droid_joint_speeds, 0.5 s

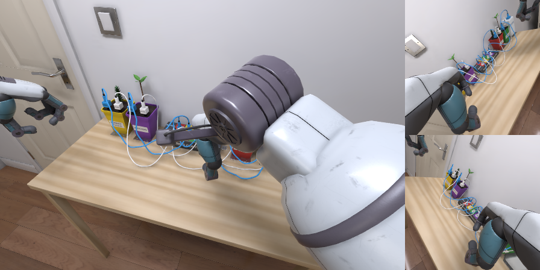R joints 133 68 -74 125 85 -76 34, 644 -229 246, 0 0 -100, 91 42 0, 15, tips 24 33 133, 26 84 135, 9 54 93. L joints 150 69 -94 125 88 -69 34, 643 231 245, 0 0 -100, -91 42 0, 16, tips 24 -33 133, 25 -84 135, 9 -54 93. Torso joints 289. Base. Camera 357 -289 578, 74 18 -65, 25 -97 2

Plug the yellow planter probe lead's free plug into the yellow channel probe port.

done
